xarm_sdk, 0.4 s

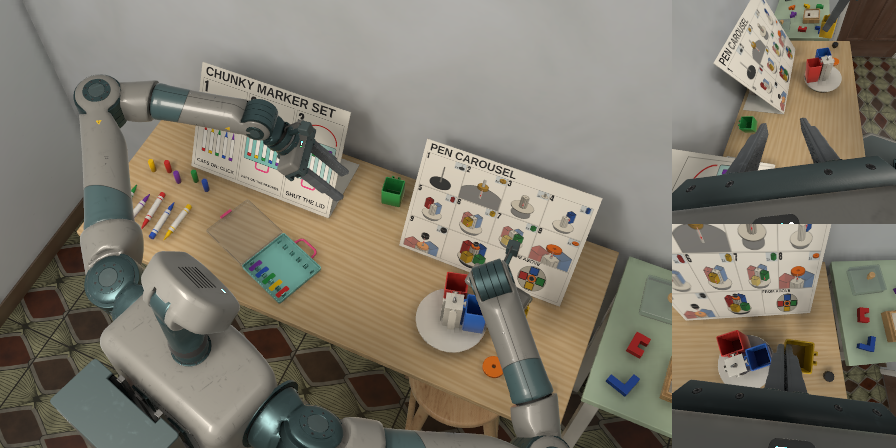R 638 -292 184, 40 1 -91, 4 -100 0, 2. L 612 157 254, 33 -56 -76, -86 -51 0, 60. Base. Camera -187 -591 1775, 39 38 -84, 65 -76 -4
right.set_servo_cartesian([638.1, -292.3, 184.3, 179.9, -23.9, 2.2])
right.set_gripper_position(11)
left.set_servo_cartesian([611.6, 157.4, 254.3, 180.0, -40.2, -59.5])
left.set_gripper_position(401)
base.move(0.0, 0.0, 0.0)

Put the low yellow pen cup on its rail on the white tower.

right.set_servo_cartesian([604.7, -235.4, 272.4, 179.8, -23.5, 8.9])
right.set_gripper_position(1)
left.set_servo_cartesian([612.0, 157.4, 254.1, 179.9, -40.3, -59.5])
base.move(0.1, 0.0, 0.0)
